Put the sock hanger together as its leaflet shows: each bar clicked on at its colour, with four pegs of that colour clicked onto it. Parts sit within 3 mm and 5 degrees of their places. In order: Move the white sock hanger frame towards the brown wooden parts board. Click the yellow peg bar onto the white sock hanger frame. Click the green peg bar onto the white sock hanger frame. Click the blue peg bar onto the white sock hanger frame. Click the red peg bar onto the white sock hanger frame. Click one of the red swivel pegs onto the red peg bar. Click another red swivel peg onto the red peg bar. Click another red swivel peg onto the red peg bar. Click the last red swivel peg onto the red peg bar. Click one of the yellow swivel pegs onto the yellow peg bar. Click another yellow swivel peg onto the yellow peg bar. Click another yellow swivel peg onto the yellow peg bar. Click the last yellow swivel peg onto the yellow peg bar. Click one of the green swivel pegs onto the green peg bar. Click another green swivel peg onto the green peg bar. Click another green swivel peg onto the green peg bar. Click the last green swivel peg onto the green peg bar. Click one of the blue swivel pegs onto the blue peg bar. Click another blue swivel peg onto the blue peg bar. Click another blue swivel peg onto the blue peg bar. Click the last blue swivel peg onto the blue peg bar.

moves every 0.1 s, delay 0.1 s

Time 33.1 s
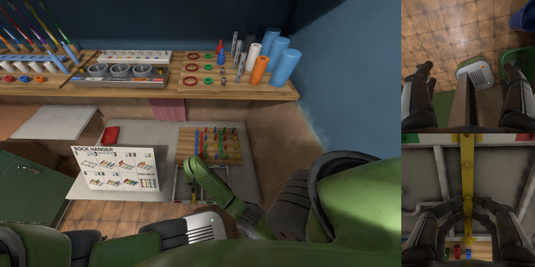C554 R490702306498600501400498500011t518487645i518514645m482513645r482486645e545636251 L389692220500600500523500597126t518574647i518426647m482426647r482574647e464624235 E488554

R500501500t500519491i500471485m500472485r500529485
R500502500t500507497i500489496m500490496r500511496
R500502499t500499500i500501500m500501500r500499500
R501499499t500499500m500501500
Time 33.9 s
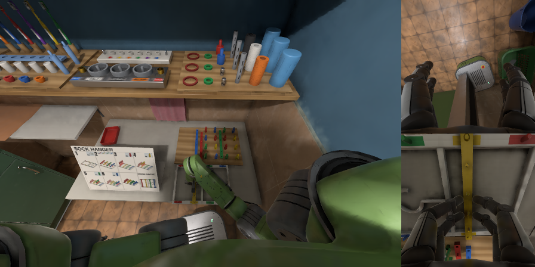C554 R490698306498600501400498500017t518484646i518516646m482516646r482484646e546635251 L389692220500600500523500597126t518574647i518426647m482426647r482574647e464624235 E488554

R519473526i500505500m500505500
R525484537t500498501r500497501
R529493542499501499500t500499501m500502501
R530497544r500499500
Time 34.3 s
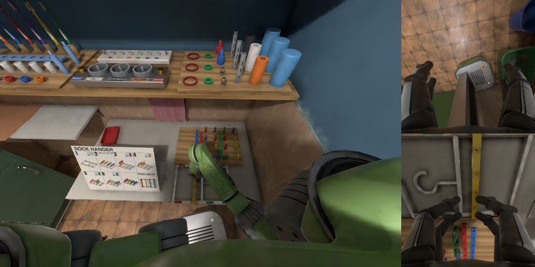C554 R497687317497600501400497500027t518479646i518522646m482521646r482479646e543632254 L389692220500600500523500597126t518574647i518426647m482426647r482574647e464624235 E488554

R530499544t500499500
R530500544501501499500
R530500543
R530499542501501498500
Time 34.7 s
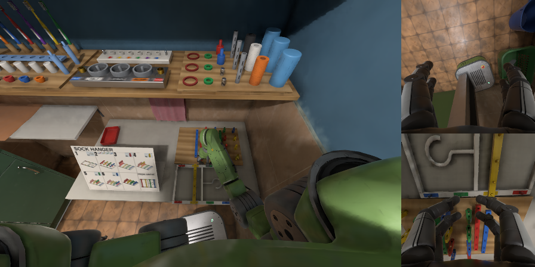C554 R509686335498600500400498501029t518478647i518522646m482523647r482478646e540631264 L389692220500600500523500597126t518574647i518426647m482426647r482574647e464624235 E488554

R530499543
R530500543
R530499543
R529499542500501499500
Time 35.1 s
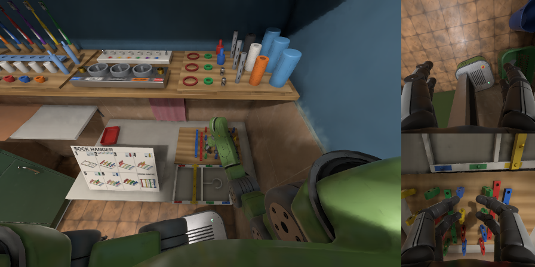C554 R521686353499600500400499502029t518477647i518522646m482523647r482478646e539629278 L389692220500600500523500597126t518574647i518426647m482426647r482574647e464624235 E488554

R526499537
R522500531
R516500523
R511500516
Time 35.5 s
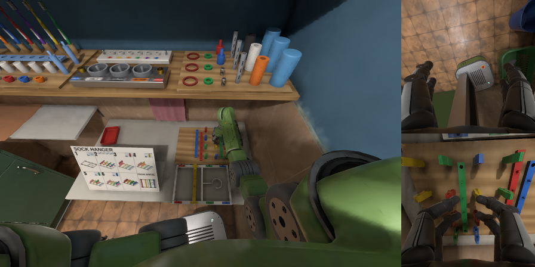C554 R532687369500600499400500503029t518477647i518522646m482523647r482478646e541624293 L389692220500600500523500597126t518574647i518426647m482426647r482574647e464624234 E488554

R507500508
hold
hold
hold
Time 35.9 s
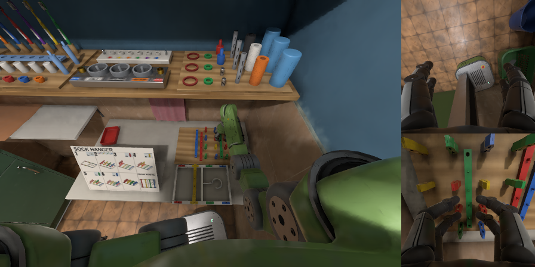C554 R536687374500600499400500503029t518477647i518522646m482523647r482478646e541622297 L389692220500600500523500597126t518574647i518426647m482426647r482574647e464624234 E488554

hold
R499515500501500500500
R498530500
R499537500
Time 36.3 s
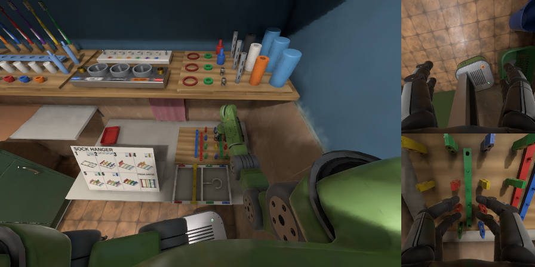C554 R535689374500600500400500503029t518477647i518522646m482523647r482478646e541623297 L389692220500600500523500597126t518574647i518426647m482426647r482574647e464624235 E488554

R500534500
R500525499
R500514498
R500506499
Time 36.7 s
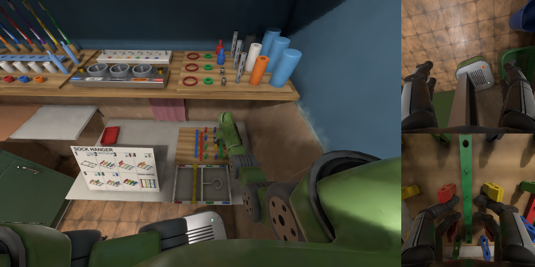C554 R535703374500600500400500503029t518477647i518522646m482523647r482478646e541625298 L389692220500600500523500597126t518574647i518426647m482426647r482574647e464624234 E488554

hold
hold
hold
Rt500503500i500498500m500497500r500502500
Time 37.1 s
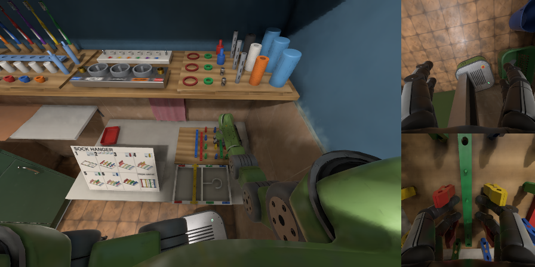C554 R535704374500600501400500503029t519477647i518522646m482522647r482478646e541625299 L389692220500600500523500597126t518574647i518426647m482426647r482574647e464624235 E488554

Rt500508500i500493500m500492500r500508500
Rt500511500i500489500m500489500r500511500
Rt500506498i500492498m500491497r500508498
Rt500515493i500478490m500477489r500522490
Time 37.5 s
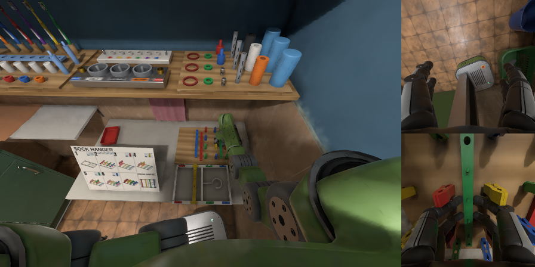C554 R535704374500600501400500503015t519485647i518516647m482516647r482485647e541625299 L389692220500600500523500597126t518574647i518426647m482426647r482574647e464624235 E488554

Rt500524486i500466480m500465479r500534479
R500497499t500526486i500465479m500464478r500536478
R500486499t500525487m500465479
R500472498t500524487
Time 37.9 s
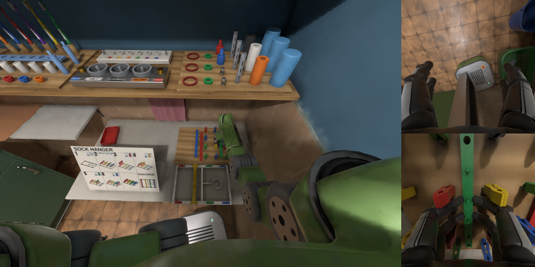C554 R535704374500600500400500503012t519487645i518514645m482514645r482486645e541625298 L389692220500600500523500597126t518574647i518426647m482426647r482574647e464624234 E488554

R498461493
R495458485
R490469469
R485484455
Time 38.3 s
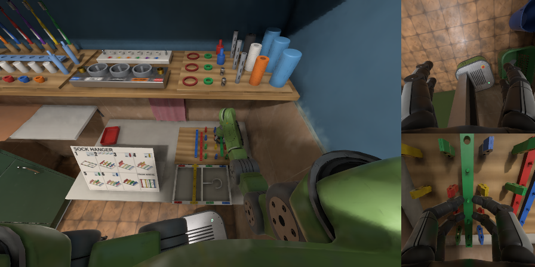C554 R534688370500600502400500503012t519487645i518514645m482514645r482486645e541625293 L389692220500600500523500597126t518574647i518426647m482426647r482574647e464624234 E488554

R482495446
R482499445e500506453 Le500501500
R482501445
R482500446499499500500
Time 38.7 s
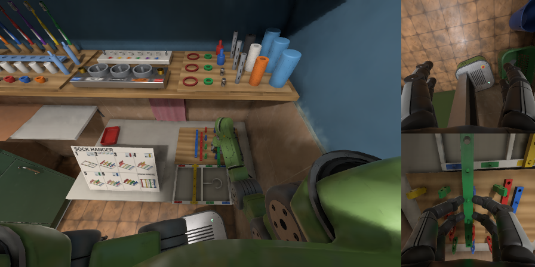C554 R526687348500600502400500503012t519487645i518514645m482514645r482486645e541630275 L389693220500600500523500597126t518574647i518426647m482426647r482574647e464625235 E488554

R482501445
R482501445
R482501445
R482501445
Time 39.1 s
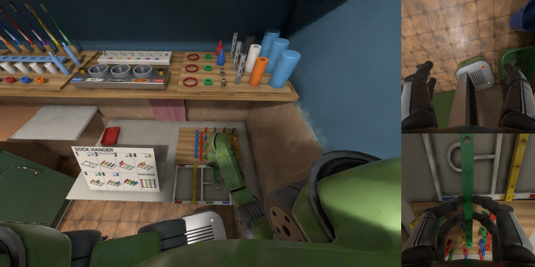C554 R519687326500600502400500502012t519487645i518514645m482514645r482486645e544632255 L389693220500600500523500597126t518574647i518426647m482426647r482574647e464626235 E488554

R483506448
R485512454
R490520470499499501500
R496525486
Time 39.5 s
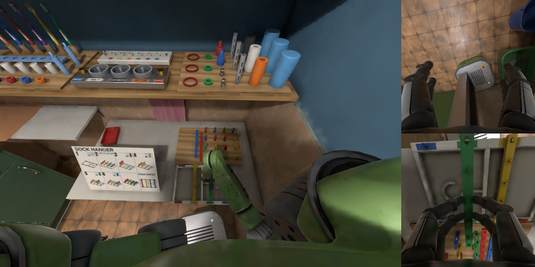C554 R512691306501600501400501502012t519487645i518514645m482514645r482486645e551632241 L389693220500600500523500597126t518574647i518426647m482426647r482574647e464626235 E488554

R499522496
R499515499
R500509499
R500506499
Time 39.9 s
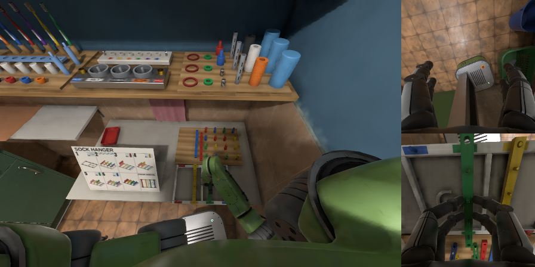C554 R512699304500600501400500501012t519487645i518514645m482514645r482486645e553634239 L389693220500600500523500597126t518574647i518426647m482426647r482574647e464625235 E488554

hold
R501501500
R501500500
hold
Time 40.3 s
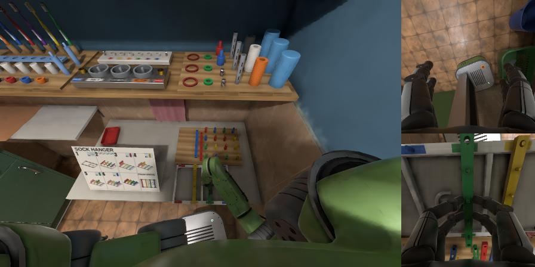C554 R512700304500600501400500501012t519487645i518514645m482514645r482486645e553634239 L389693220500600500523500597126t518574647i518426647m482426647r482574647e464626235 E488554

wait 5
R501501500
R503503500500499501500
R502505500
R501506500
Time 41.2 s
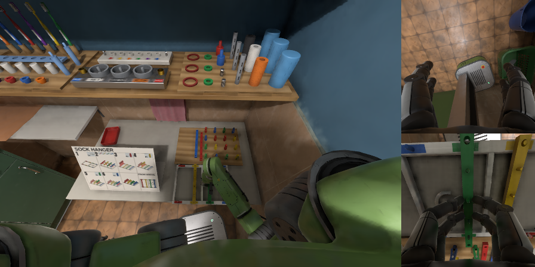C554 R512701304499600501400499501012t519487645i518514645m482514645r482486645e553634239 L389693220500600500523500597126t518574647i518426647m482426647r482574647e464626235 E488554

R500508500
R500510499
R500512499
R500513500
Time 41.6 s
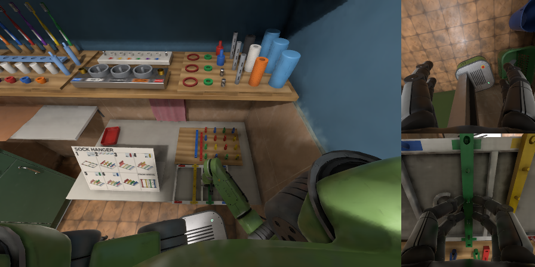C554 R512704304499600501400499500012t519487645i518514645m482514645r482486645e553635239 L389693220500600500523500597126t518574647i518426647m482426647r482574647e464626235 E488554

R501512500
R501509499
R501502499
R501494500
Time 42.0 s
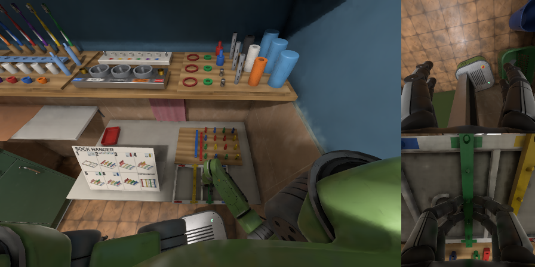C554 R512705306499600501400499500011t519487645i518514645m482514645r482486645e553636240 L389694221500600501523499597126t518574647i518426647m482426647r482574647e464626236 E488554

R500493500
hold
hold
R501498499
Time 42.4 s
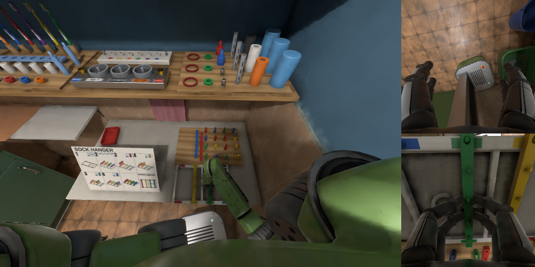C554 R512704304499600500400499500011t519487645i518514645m482514645r482487645e553635238 L389693220500600500523500597126t518574647i518426647m482426647r482574647e464625234 E488554

hold
hold
R500501500t500518491i500472486m500472485r500527486
R500503500t500506497i500490496m500490496r500510496
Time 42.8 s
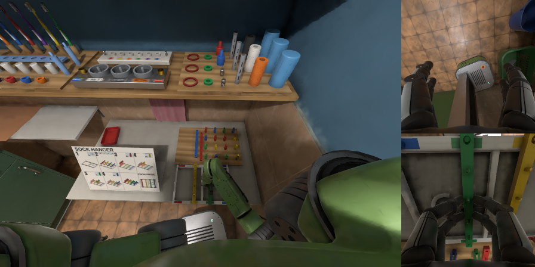C554 R512703304499600501400499501011t519487645i518514645m482514645r482487645e553635239 L389693220500600500523500597126t518574647i518426647m482426647r482574647e464626235 E488554

Rt500499500i500501500m500501500r500500501
R500498500t500499500r500499500
R500486499t500499500i500501500m500501500r500499500
R500474501t500498500i500501500m500501500r500499499
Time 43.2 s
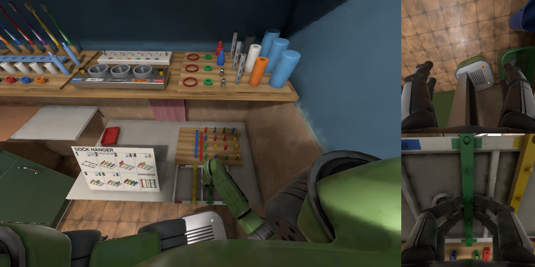C554 R512704304499600501400499500016t519485645i518517646m482516646r482484646e553635238 L389693220500600500523500597126t518574647i518426647m482426647r482574647e464626235 E488554

R498466509t500496500i500504500m500504500r500496500
R494465521t500495501i500505501m500505501r500495501
R489474535t500496501m500505501r500495501
R486485547t500497501i500503501
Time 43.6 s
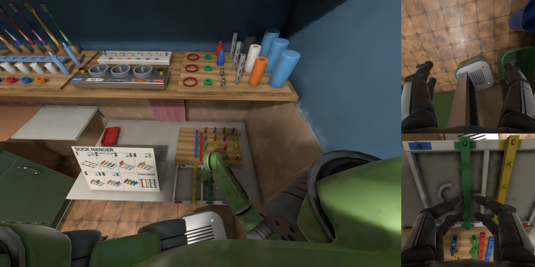C554 R511692309499600501400499500023t519481645i518519646m482519646r482481646e551633242 L389693220500600500523500597126t518574647i518426647m482426647r482574647e464626235 E488554

R485494553r500498500
R485498553500501499500
R485499553r500499500
R486499553
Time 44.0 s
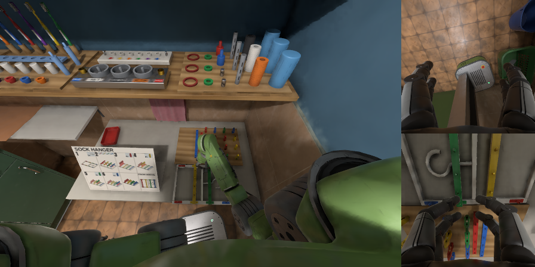C554 R505688329499600500400499501028t519478646i518522647m482522647r482478646e540633261 L389693220500600500523500597126t518574647i518426647m482426647r482574647e464625235 E488554

R486499552
R485499551
R485499552501501500500
R486499551
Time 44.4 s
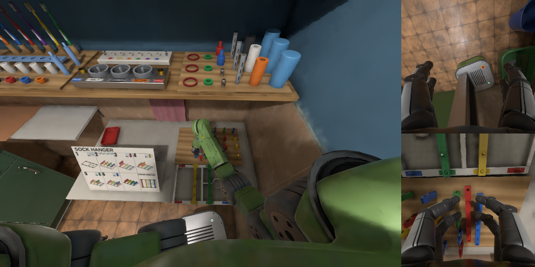C554 R499688351500600500400500501028t519478646i518522647m482522647r482478646e531629282 L389693220500600500523500597126t518574647i518426647m482426647r482574647e464625235 E488554

R487499546
R489500539
R491501530
R494501521
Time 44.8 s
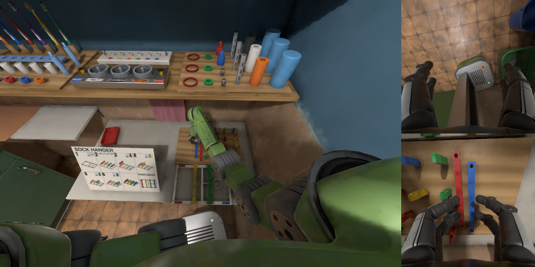C554 R493688371501600499400501502028t519478646i518522647m482522647r482478646e524619300 L389693220500600500523500597126t518574647i518426647m482426647r482574647e464625234 E488554

R497500510
hold
R501500499
hold
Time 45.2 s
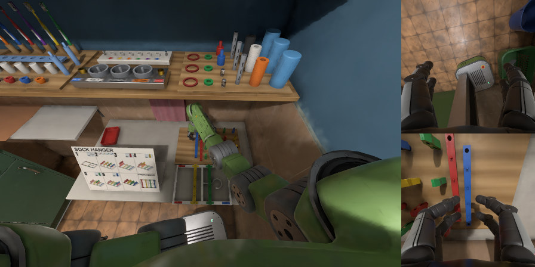C554 R491688376500600500400500502028t519478646i518522647m482522647r482478646e522615306 L389693220500600500523500597126t518574647i518426647m482426647r482574647e464625234 E488554

R500503500
R497517502
R495531503
R496536502
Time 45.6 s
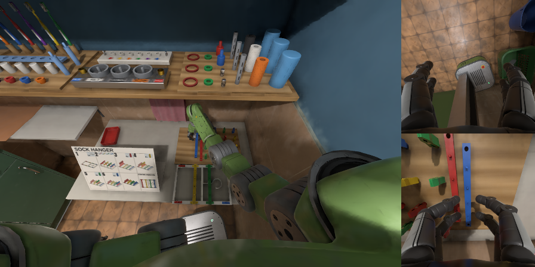C554 R491689377500600500400500502028t519478646i518522647m482522647r482478646e521615307 L389693220500600500523500597126t518574647i518426647m482426647r482574647e464625235 E488554

R498532500
R500521499
R500510498e498499505
R498503499
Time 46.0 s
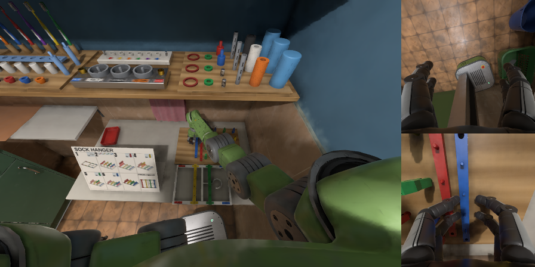C554 R490704378500600500400500502028t519478646i518522647m482522647r482478646e518611312 L389693220500600500523500597126t518574647i518426647m482426647r482574647e464625234 E488554

R495501499
hold
hold
R502499499
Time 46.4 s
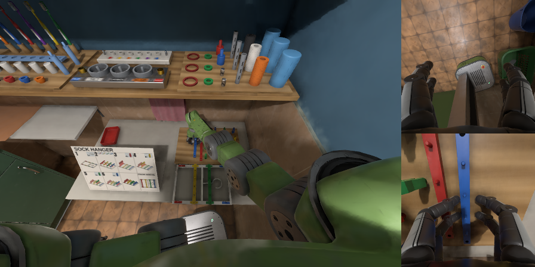C554 R488704378500600500400500502028t519478646i518522647m482522647r482478646e517609314 L389693220500600500523500597126t518574647i518426647m482426647r482574647e464625234 E488554

R504500499
R504502498
R503504498
hold
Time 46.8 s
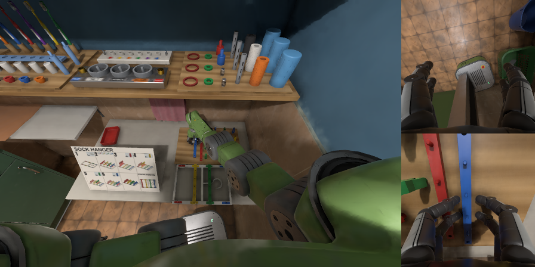C554 R489705378500600501400500502028t519478646i518522647m482522647r482478646e517609314 L389693220500600500523500597126t518574647i518426647m482426647r482574647e464625234 E488554

Rm500501500
Rt500499500i500501500
hold
hold
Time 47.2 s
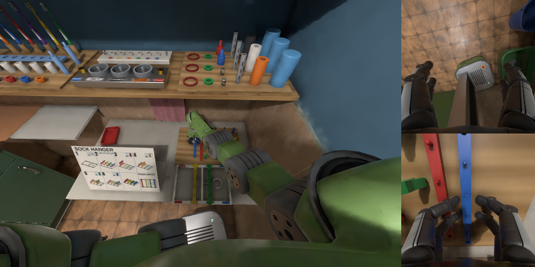C554 R489705379500600500400500502028t519478646i518522646m482522646r482478646e517608315 L389693220500600500523500597126t518574647i518426647m482426647r482574647e464625235 E488554

R503504498i500501501
R504505498t500499501r500499501
hold
Rt500498501m500501501
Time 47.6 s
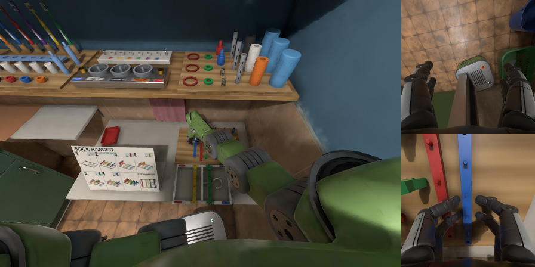C554 R489705379500600501400500502028t519479646i518523646m482523646r482478646e517608316 L389693220500600500523500597126t518574647i518426647m482426647r482574647e464625235 E488554

Rr500498501
hold
Rt500501501i500498501m500498501r500502501
R503502498t500508500i500492500m500492500r500508500
R503500498t500506500i500494500m500494500r500505500
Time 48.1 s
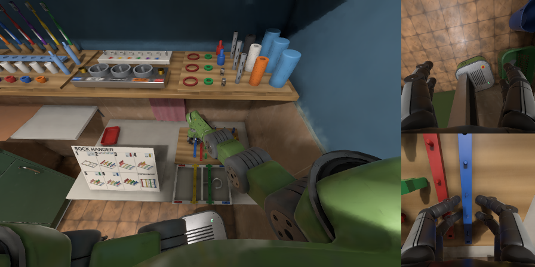C554 R489705379500600501400500502027t519479647i518522647m482522647r482479647e517608316 L389693220500600500523500597126t518574647i518426647m482426647r482574647e464625235 E488554

R503500498t500512496i500483494m500482494r500517494
R502497498t500521490i500470485m500469485r500530485
R501486498t500527485i500463478m500463477r500537477
R501472497m500464478
